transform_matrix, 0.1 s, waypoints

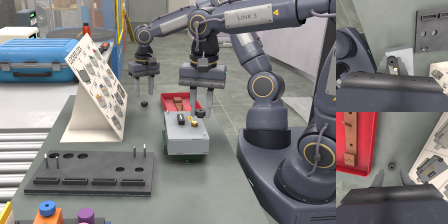R 476 -374 57, 0 0 -100, 91 40 0, 45. L 347 85 166, 0 0 -100, 95 -30 0, 26. Base. Camera 515 888 505, -10 -92 -39, -100 10 2
right matrix: -0.404 0.915 0.001 0.476 0.915 0.404 -0.002 -0.374 -0.002 0.000 -1.000 0.057; gripper: 0.045
left matrix: 0.302 0.953 0.003 0.347 0.953 -0.302 0.002 0.085 0.003 0.002 -1.000 0.166; gripper: 0.026
base: 0.000 0.000 0.000

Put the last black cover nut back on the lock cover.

right matrix: -0.391 0.920 0.005 0.476 0.920 0.391 0.003 -0.374 0.001 0.005 -1.000 0.058
left matrix: 0.216 0.976 0.004 0.337 0.976 -0.216 0.002 0.078 0.003 0.004 -1.000 0.174; gripper: 0.000
